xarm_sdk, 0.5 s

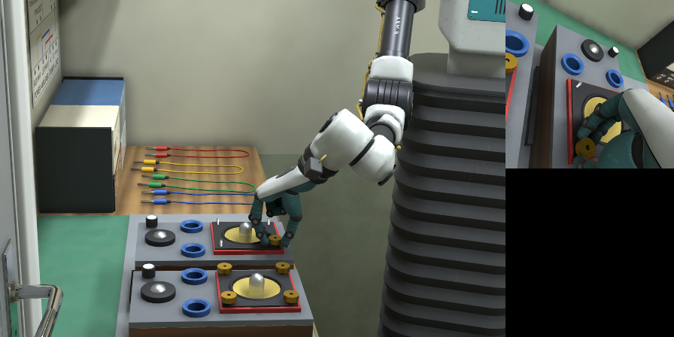R 530 -332 131, 0 0 -100, -14 -99 0, 18, tips 15 29 124, 24 62 126, 6 63 125, -10 41 58, -22 41 53. Base. Camera 1743 -95 697, -92 -21 -34, -24 97 4
arm.set_servo_cartesian([530.4, -332.4, 131.2, -179.7, 0.1, -7.8])
arm.set_gripper_position(160)
arm.move_thumb(15.1, 29.2, 124.1)
arm.move_index(23.9, 61.7, 125.5)
arm.move_middle(6.4, 62.7, 124.8)
arm.move_ring(-9.9, 40.6, 58.4)
arm.move_little(-21.8, 41.1, 52.7)
base.move(0.0, 0.0, 0.0)

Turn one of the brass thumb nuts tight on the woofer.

arm.set_servo_cartesian([529.4, -332.5, 131.0, -179.7, 0.2, 55.1])
arm.set_gripper_position(241)
arm.move_thumb(14.9, 25.9, 124.0)
arm.move_index(23.8, 67.1, 125.5)
arm.move_middle(6.4, 67.9, 124.7)
arm.move_ring(-9.9, 39.7, 62.4)
arm.move_little(-20.8, 38.9, 56.0)
